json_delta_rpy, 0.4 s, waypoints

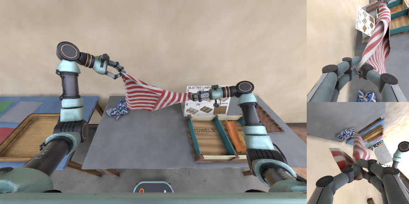R 560 -232 424, 20 90 -39, -86 35 37, 0, tips 0 -4 142, 12 7 144, -12 7 145. L 635 175 536, 39 -69 -62, -87 -5 -49, 0, tips 0 6 145, 12 -2 147, -12 -1 147. Base. Head 0 48. Camera 131 -1 852, 67 0 -74, 0 -100 0

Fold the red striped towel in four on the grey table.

{"right": {"position": {"x": 11.6, "y": 9.8, "z": -61.0}, "rotation": {"roll": 0.8, "pitch": 5.7, "yaw": -6.1}, "thumb": {"thumb_x": 0.0, "thumb_y": 19.3, "thumb_z": -12.7}, "index": {"index_x": 0.0, "index_y": -17.8, "index_z": -9.2}, "middle": {"middle_x": 0.0, "middle_y": -18.0, "middle_z": -8.7}}, "left": {"position": {"x": 27.4, "y": -47.9, "z": 52.0}, "rotation": {"roll": 5.1, "pitch": -5.0, "yaw": 1.3}, "thumb": {"thumb_x": 0.0, "thumb_y": -29.3, "thumb_z": -19.9}, "index": {"index_x": 0.0, "index_y": 23.6, "index_z": -14.4}, "middle": {"middle_x": 0.0, "middle_y": 23.8, "middle_z": -14.6}}, "base": {"forward": 0.1, "left": 0.0, "turn_left": 0.0}}
